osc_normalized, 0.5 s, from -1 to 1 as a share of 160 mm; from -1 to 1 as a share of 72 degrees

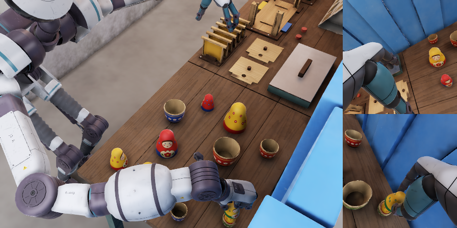R 964 -160 135, 0 1 -100, 83 56 1, 16, tips 22 31 153, 23 80 155, 9 55 82. L 614 426 341, 0 0 -100, -100 0 0, 119, tips 21 13 152, 30 -130 154, 6 -130 154. Camera 1009 -664 1135, -31 57 -77, 88 48 0

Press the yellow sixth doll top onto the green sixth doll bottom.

[0.006, 0.001, -0.291, 0.002, 0.005, 0.000, 0.98, 0.001, 0.006, -0.006, 0.003, -0.006, 0.000, 0.000, 0.003, -0.013, 0.000, 0.000, 0.000, 0.000, 0.000, 0.000, -1.00, 0.000, 0.000, 0.000, 0.000, 0.000, 0.000, 0.000, 0.000, 0.000]
